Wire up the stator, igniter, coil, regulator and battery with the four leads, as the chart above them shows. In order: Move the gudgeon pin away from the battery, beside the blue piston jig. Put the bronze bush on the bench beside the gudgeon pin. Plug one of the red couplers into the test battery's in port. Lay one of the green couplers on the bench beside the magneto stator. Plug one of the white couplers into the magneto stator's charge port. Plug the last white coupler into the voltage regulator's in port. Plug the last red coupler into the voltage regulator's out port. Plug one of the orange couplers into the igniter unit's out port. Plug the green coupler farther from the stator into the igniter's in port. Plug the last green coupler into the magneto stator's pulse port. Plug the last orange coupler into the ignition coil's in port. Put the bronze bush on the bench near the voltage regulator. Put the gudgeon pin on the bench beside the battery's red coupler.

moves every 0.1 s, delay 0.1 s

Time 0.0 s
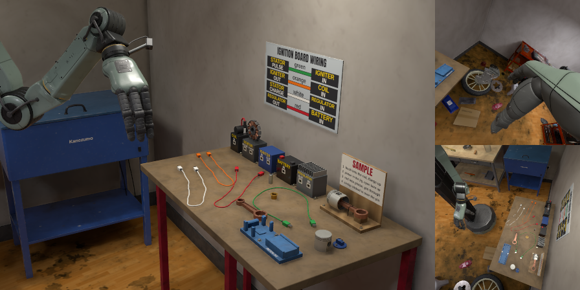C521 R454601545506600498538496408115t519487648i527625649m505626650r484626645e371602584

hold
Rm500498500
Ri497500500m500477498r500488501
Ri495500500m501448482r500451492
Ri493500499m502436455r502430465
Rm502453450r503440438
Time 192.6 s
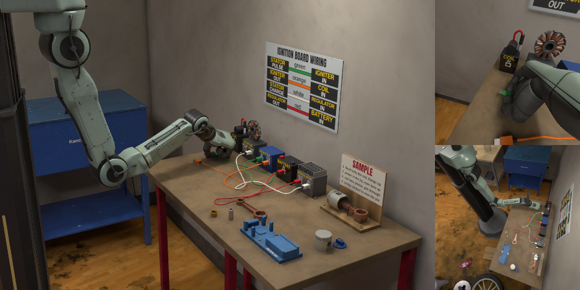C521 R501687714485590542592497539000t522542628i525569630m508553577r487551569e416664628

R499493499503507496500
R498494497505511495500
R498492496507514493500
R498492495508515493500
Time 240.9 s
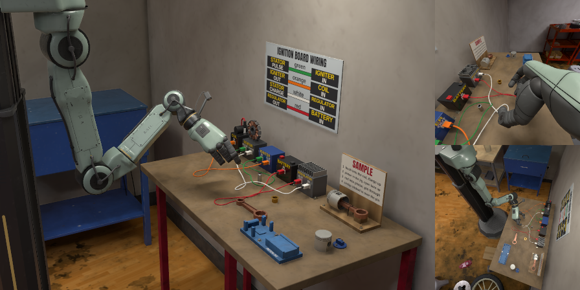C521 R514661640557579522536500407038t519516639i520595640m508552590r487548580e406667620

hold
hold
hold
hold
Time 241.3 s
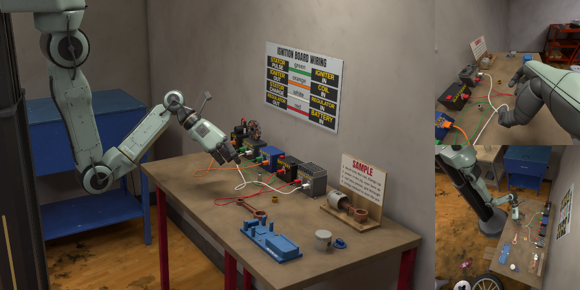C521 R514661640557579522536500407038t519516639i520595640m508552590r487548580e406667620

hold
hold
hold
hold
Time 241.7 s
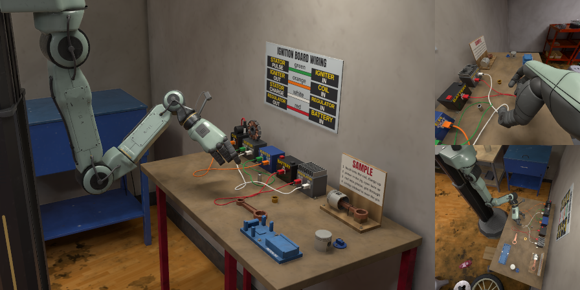C521 R514661640557579522536500407038t519516639i520595640m508552590r487548580e406667620

done
